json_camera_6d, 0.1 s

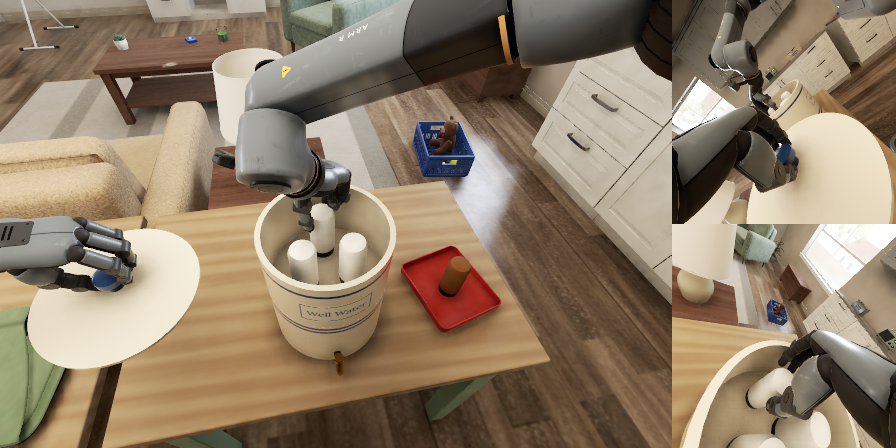R -27 -22 555, 1 65 76, 51 -65 55, 49, tips 17 14 124, 27 80 125, 6 79 125, -13 40 67. L -314 75 448, 26 49 83, -91 41 5, 25, tips 17 -26 123, 25 -67 125, 6 -67 124, -14 -62 121. Camera 678, 0 -66 -76
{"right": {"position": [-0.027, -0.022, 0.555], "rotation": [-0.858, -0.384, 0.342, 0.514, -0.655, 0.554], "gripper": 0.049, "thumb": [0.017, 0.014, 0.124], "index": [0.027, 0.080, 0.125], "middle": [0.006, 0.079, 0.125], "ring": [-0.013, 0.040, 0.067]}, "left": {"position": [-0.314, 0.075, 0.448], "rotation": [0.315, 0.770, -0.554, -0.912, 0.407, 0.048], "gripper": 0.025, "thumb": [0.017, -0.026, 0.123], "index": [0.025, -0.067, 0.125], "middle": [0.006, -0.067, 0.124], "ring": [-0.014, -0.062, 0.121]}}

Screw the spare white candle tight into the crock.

{"right": {"position": [-0.026, -0.020, 0.556], "rotation": [-0.993, -0.085, 0.086, 0.121, -0.752, 0.649], "gripper": 0.041, "thumb": [0.017, 0.019, 0.124], "index": [0.027, 0.075, 0.125], "middle": [0.006, 0.074, 0.125], "ring": [-0.013, 0.041, 0.066]}, "left": {"position": [-0.314, 0.073, 0.446], "rotation": [0.315, 0.771, -0.553, -0.912, 0.406, 0.047], "gripper": 0.010, "thumb": [0.020, -0.051, 0.115], "index": [0.023, -0.047, 0.117], "middle": [0.006, -0.055, 0.119], "ring": [-0.014, -0.062, 0.121]}}
